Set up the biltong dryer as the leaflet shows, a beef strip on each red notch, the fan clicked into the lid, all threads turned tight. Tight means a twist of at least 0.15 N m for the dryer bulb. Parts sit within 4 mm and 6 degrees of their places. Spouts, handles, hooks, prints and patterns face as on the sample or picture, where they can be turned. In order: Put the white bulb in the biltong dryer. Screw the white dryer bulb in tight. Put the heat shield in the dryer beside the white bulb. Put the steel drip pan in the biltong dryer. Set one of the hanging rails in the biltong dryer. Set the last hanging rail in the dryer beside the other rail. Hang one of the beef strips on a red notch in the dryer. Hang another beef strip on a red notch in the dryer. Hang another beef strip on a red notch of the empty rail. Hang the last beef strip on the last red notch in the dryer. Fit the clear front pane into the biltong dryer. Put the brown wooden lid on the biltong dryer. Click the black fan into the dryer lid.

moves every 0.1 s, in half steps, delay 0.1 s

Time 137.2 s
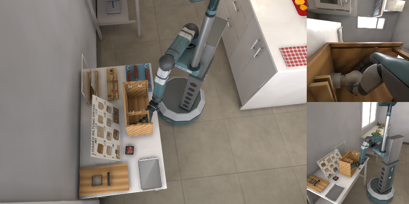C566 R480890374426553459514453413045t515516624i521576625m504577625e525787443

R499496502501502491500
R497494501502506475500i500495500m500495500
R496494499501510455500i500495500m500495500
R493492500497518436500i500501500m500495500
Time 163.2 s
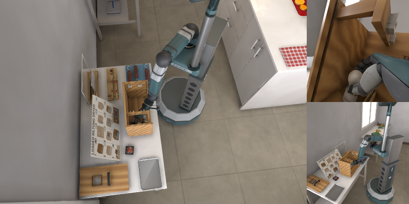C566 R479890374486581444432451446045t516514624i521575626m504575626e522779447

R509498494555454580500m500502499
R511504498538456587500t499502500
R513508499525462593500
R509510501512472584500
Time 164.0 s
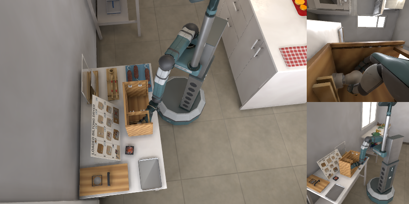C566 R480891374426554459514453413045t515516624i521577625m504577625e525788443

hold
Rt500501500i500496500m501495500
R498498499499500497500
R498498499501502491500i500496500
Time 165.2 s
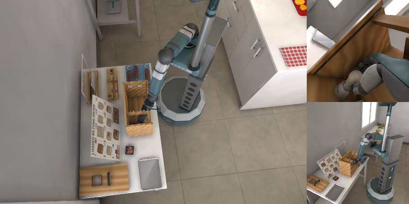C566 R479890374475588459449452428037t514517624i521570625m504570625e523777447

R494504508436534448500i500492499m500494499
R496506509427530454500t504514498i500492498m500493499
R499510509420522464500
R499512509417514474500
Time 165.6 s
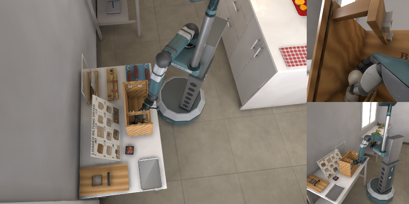C566 R479891374492560420416453472036t513518624i521569625m504570625e519790446

R500514507426506485500
R500510507441502492500
R501506506466500497500
R499502504486500500500
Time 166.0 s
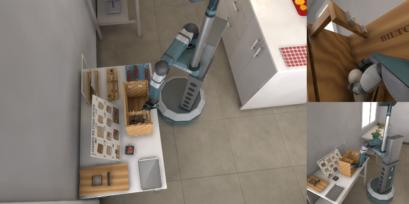C566 R479891374494525403412454493035t515520624i522571625m504570626e518807446

Rt501512498i499490498
hold
R502498504t500509499i499492499m500495499
R502498504503500502500t500503500i500498500m500498500
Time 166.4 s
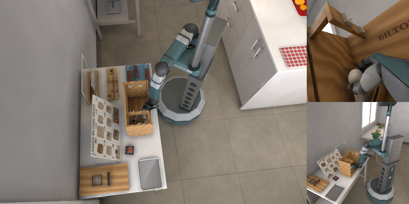C566 R479891374494522403412454495035t515520624i521571625m504569626e519810446

R502496501511500502500t500499500i500501500m500501500
R503494499530500505500t500497500i500503500m500503500
R502490497553500511500t500497500i500504500m500504500
R503486492577494522500t500497500
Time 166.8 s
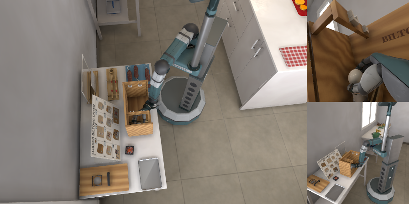C566 R479891374493537407413453488040t515517624i522573626m503572626e518805446

R504486491589484532500
R505488489590474545500
R507492490582464557500t500501500m500503500
R508494491569458570500t500502500
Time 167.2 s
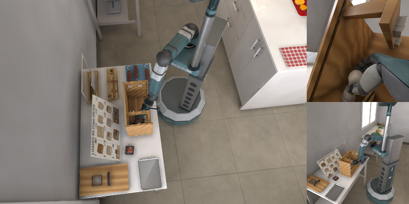C566 R479891374483584449437451440045t515515624i522575626m503574626e522779447

R511500495554454578500
R511504498540456589500
R512508500525462593500m501500499
R509508501510472583500
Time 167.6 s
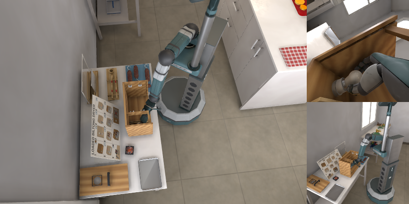C566 R480891374443574464492452413045t516516625i522575626m503577626e524781445

R509508501500484565500t499502500
R504506501498492539500
Rt499502499
R500500500t500502499
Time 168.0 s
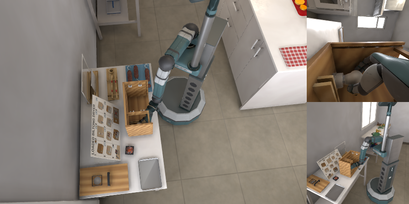C566 R480891374426553459514453413044t515517624i522575626m504576625e525789442

hold
Rt500501500i499493499m500495500
R501498498501500496500t500500501
R501496498502502489500
R498494499503506473500i500501500m500495500
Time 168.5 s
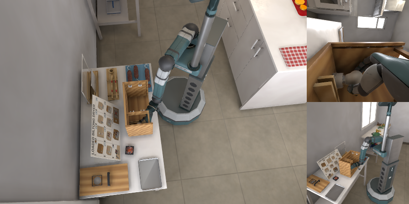C566 R480891373427555459513453413041t515515624i521570625m504572625e525787443

R496494499503510456500i500501500m500495500
R493492500496518437500m500495500
R493492500489528423500t501504499m500500499
R492494502478534421500t501509499i500497500m500499499
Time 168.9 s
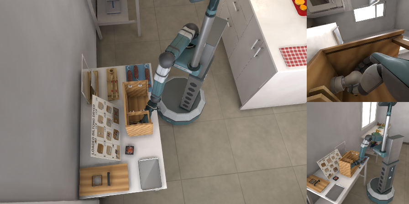C566 R480891373448578464486451414040t514515625i521571625m504569626e524778445

R491496503469538424500t501513498i500493499m500497499
R491500506457540431500t501514498i500492499m500494499
R493502507447538439500t502513498i500493498
R494504508436534448500m500493498
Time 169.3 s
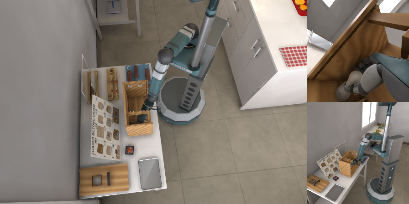C566 R480890374479587455444452433037t513518624i521569625m504570625e522777447

R496508509429528455500t504513498i499492498m500492498
R498512511422520465500
R498514511418514472500t504513498
R499514509426506482500
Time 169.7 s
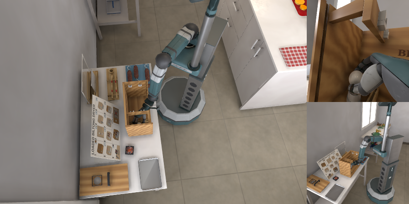C566 R479890374493554416415452477036t514519624i521569625m503570625e519796445

R500514507442500490500
R501508506466500497500
Rt501511499
hold
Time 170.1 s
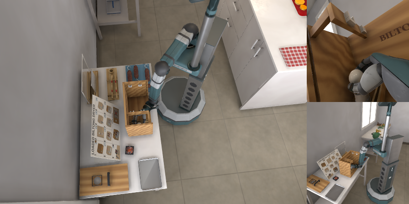C566 R479891374494523403412453494035t516520624i521570626m503570626e519810446

hold
R501500506502500501500t500505499i500495499m501496499
R502498504509500501500t500500499i501500500m500500501
R502496501530500505500t500498500i500502500m500502500
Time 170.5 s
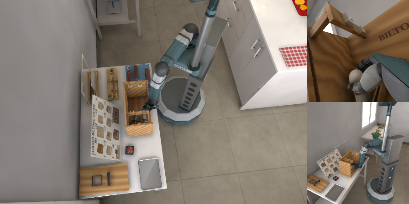C566 R479891374494523403412453494035t516520625i521570626m503570626e519810446

R503492499553500511500t500496500i500504500m500504500
R504486493577494522500i499504500m500504499
R504486491592484532500
R505488489590474545500t500501500i500503500m500503500
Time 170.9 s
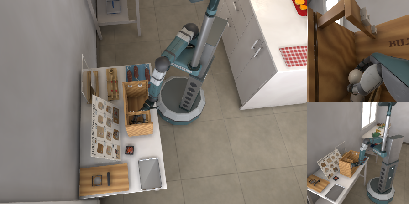C566 R479891374492562422418451470043t516516624i521574626m503574626e520787446

R507490490581464556500
R508494491569458570500t499502500m501501500
R511500495555454580500t499501500
R511504498540456589500
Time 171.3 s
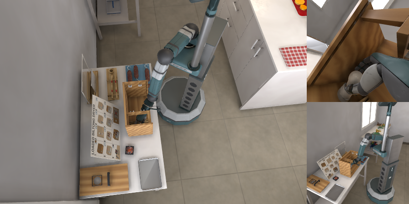C566 R479890374471587460456451425045t516516624i521577626m504577626e523777446

R513508499525462593500
R509510501510472583500t499502500
R507508500502482566500
R504506501499492538500
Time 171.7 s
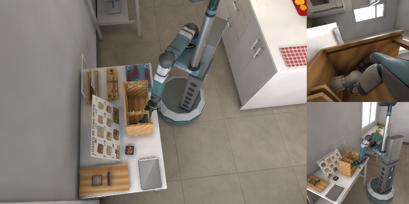C566 R480891374435566462503452412045t515516624i521577626m504576626e524784444

Rt499503500
hold
R500498500499500502500m500501500
hold
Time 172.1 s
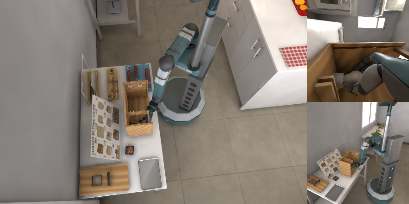C566 R480891374426554459514453413045t515517625i521577626m504576626e525788442

R499500497500500500500
Rt500503499
hold
Rt500502500i500494500m500495500
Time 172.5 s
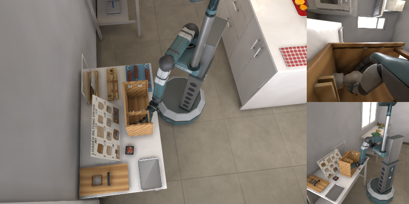C566 R480891374426553459514453413045t515516624i521577626m504576626e525789442

R498500499502500497500t500501500
R497498498501502491500i500494500m500494500
R494496498502506475500t501501500i500494500m500494500
R492494497503510456500i500494500m500494500
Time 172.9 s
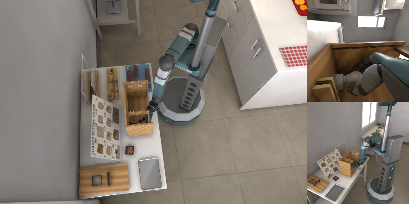C566 R480891373429557460511453413040t514515624i521571626m504571626e525788443

R492492497497518436500i500498500m500494500
R491494499490528421500t501506499i500496499m500499499
R492496502478534421500t502515498i499492497m500498498
R492496504467538426500t503522496i499488496m500496497
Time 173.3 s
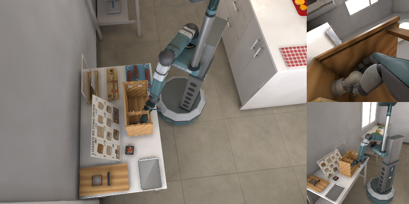C566 R479891373458584465474452416038t514515624i521568626m504568626e524779445

R492498504457540431500t504522496i499487496m500493498
R494500506447538439500t505522496i499486496
R496504509436534448500
R498508511429530455500t507521496m501492498
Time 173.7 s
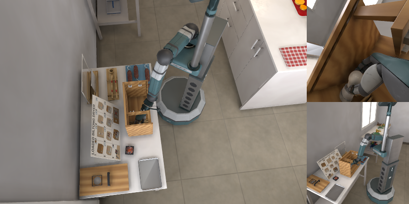C566 R479891373487582444430452447036t511517624i521567625m503569625e522779447

R499512509420522464500
R499514509417514474500
R502512508424506484500
R502510508441502492500
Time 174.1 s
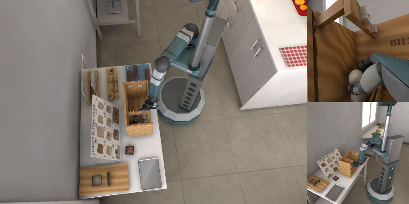C566 R479892374493542410413453485034t515519624i521568626m504568625e519797445

R502506508463500497500t501517497
hold
hold
R503498507503500502500t500512498i500488497m500494498
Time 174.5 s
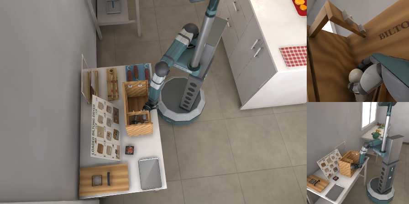C566 R479892373495522403412454494032t516521624i521568626m504567625e519811446

R503496507509500504500t500504499i500496499m500498499
R502492504530500505500t500499500i500501500m500501500
R504490501553500511500t500497500i500503500m500503500
R505486496577494522500t500496500i500505500m500505500
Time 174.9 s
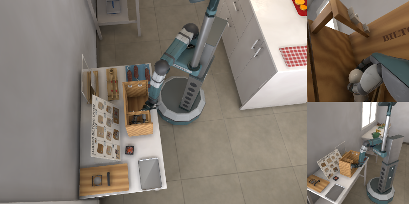C566 R478892373494537407412453487035t517518624i521569626m503568625e518805446

R506484492591484533500t499496500i500508500m501509500
R507486490589472547500t498496500
R508492491581464558500t498498500i500503500m501504500
R509496494567458568500t499501500
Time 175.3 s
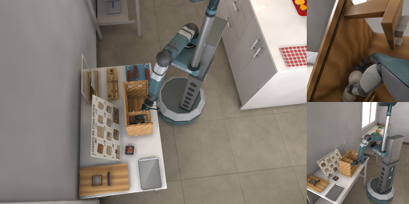C566 R479891373486582444432451446048t516514624i521577626m504577625e521782446

R509500494556454578500t500504500m500499500
R511504495540456589500
R513508499525462593500
R509508501510472583500
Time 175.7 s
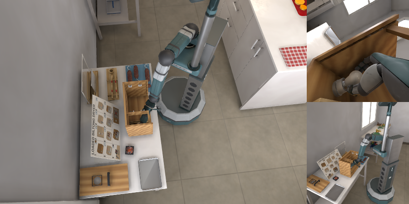C566 R480891374443574464492452413046t516515624i521576626m504576625e524781444

R507508500502482566500t499503500
R506506499498492539500
Rt499503500
Rm501503500
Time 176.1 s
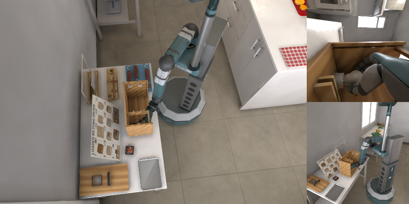C566 R480892374426554459514453413044t515516624i521576626m504575625e525789442

R499498497500500500500t500503500
Rt500501500i500494500m500496500
R499498497501500498500m500495500
R498498496501502491500t500501500i500494500
R495496497502506475500i500494500m500495500
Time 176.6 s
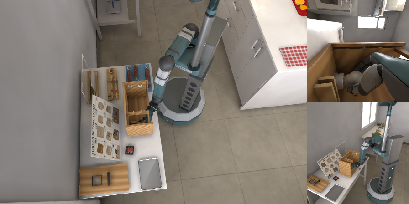C566 R480892373427555459514453413041t514515625i521571626m504571625e525789442

R494492498501510455500t501501500i500494500m500495500
R492490497497520436500i500498500m500495500
R489492498490528421500t502506500i500496499m500500499
R490494501478534421500t502515498i500492498m500499499
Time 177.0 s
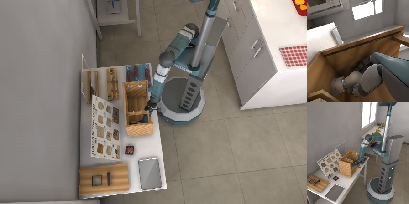C566 R480891373448578465487452413039t514513625i521568626m504567626e524781444

R491496503467538426500t503522496i500489496m500497498
R491498506457540431500m500495499
R493500507447538439500t504520496i499488496m500494498
R494502508436534448500t505521496i499487496m501493498
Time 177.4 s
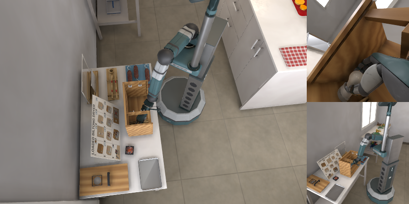C566 R479891373485584448435452442036t511517624i522567625m504569625e522779447

R496506509427528454500t506520497
R497510508420522464500
R499512509417514474500
R499512509426506482500
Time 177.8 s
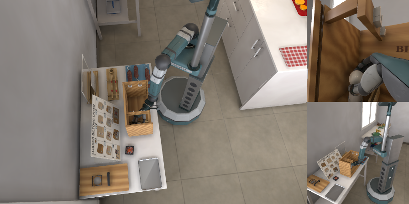C566 R479891373493548412414452481034t514518624i522566625m504569625e519797445

R501510510441500492500
R502506508465500499500
R502502508486500500500
hold
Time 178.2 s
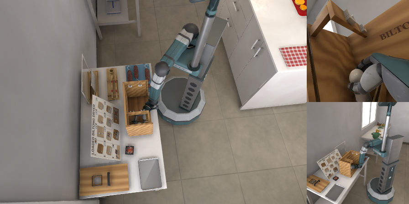C566 R479892373495522403412453494031t516521624i522566625m504568625e519811446

Rt500515496m500492497
Rt500512497i499490497m500494498
R503498507503500502500t500504499i500497499m500498499
R503498507511502502500t500499500i500502500m500502500
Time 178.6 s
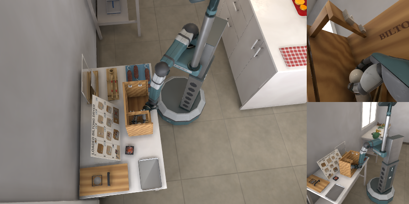C566 R479892373494523403412453494032t516520624i522566625m504568625e519811446

R502494504530502505500t500497500i500504500m500504500
R502490501553500511500t500496500i500505500m500505500
R503486495577494522500t499496500i499509500m500507500
R505486489591484533500i499507500
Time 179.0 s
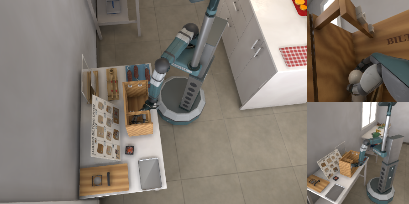C566 R478892374492548413414452481041t517516624i522571625m504573625e518800445

R508488488590474545500t498499500
R508492491582464557500i500501500
R509496494569458570500
R511498495555454580500t500501500
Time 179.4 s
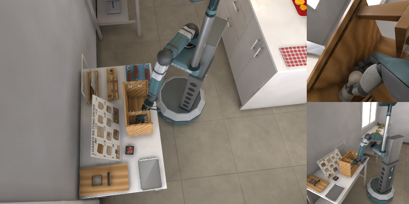C566 R479891373475587457449451429048t515513624i521577625m504577625e522778446

R512502496540456589500t500502500
R511506498525462593500
R510510499510472583500
R508510498502482566500t500502500m501500501
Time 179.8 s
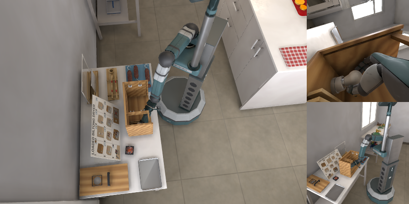C566 R480891374435566462503452412046t515514624i521576625m503575625e524784444

R507506497500492540500
Rt500501500m502503501
Ri500502500
hold
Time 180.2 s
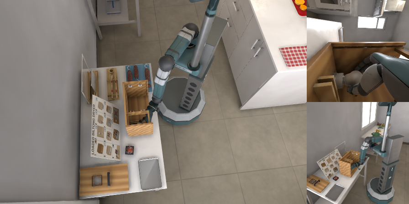C566 R480891374426553459514453413045t515515624i521575625m504574626e525789442

Ri500496500m501495500
R500500500501500498500
R501500506501502491500i500496500m500494500
R497498505503506473500i500495500m500494500
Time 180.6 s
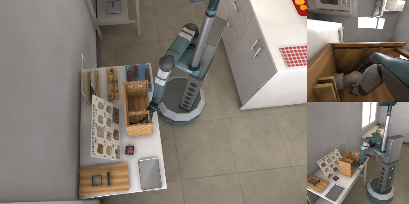C566 R481892373427554459514453413042t515514624i521572625m505570626e525789442

R493494503504510454500m500499499
R492492502497518436500i500498500m500499499
R489494502489528423500t501508499i500497499m500496498
R488494504478534421500t501516498i500492498m500493498
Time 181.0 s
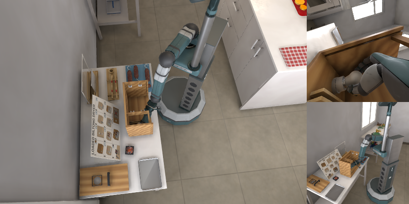C566 R480891374453581465481452415039t515516624i521570625m504570625e524779445

R489496505469538424500t501521496i499488496m500491497
R493500507457540431500i499487497
R494502508447538439500t502519496i499486497m500490498
R495506511436534448500i499487497
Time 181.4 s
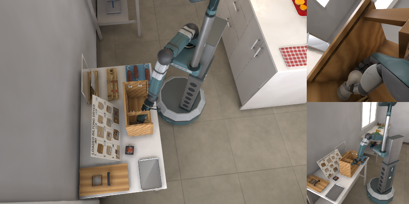C566 R480891374485584448435452442036t513519624i521569625m504570625e522779447

R497508512429528455500t505519496
R498512511420522464500
R498514511418514472500
R501514510426506482500
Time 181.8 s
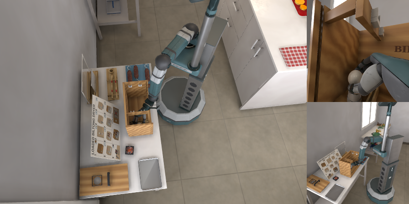C566 R479891374493548412414452481035t515519624i521569626m503569626e519797445

R502512508441500492500
R502506508463500497500
Rt501518497i499485496
hold
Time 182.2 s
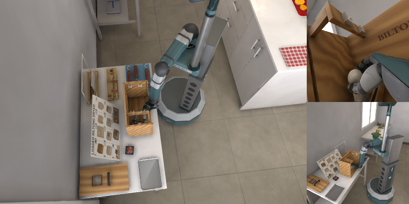C566 R479892374494522403412453494035t516520624i521571626m503569626e519811446

hold
R502498504503500502500t500509498i500492498m501495498
R502498504511500502500t500500499i501500500m500500501
R504494501530500505500t500498500i500502500m500502500
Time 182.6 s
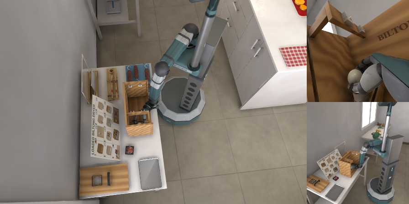C566 R479892375494526404412453493036t516519624i521571626m503569626e518809446

R504490498553500511500t500496500i500504500m500504500
R504486493575494521500i499504500m500504499
R505486489589484532500t500497500
R507488490589474547500t500501500i500503500m500505500
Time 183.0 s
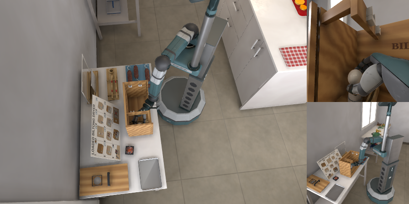C566 R479892374491568427420451464044t516515624i521576626m503573626e520787446

R507490490581464558500t499502500
R508494491569458570500i500501500m501502500
R511500495556454578500
R511504498540456589500i500499499
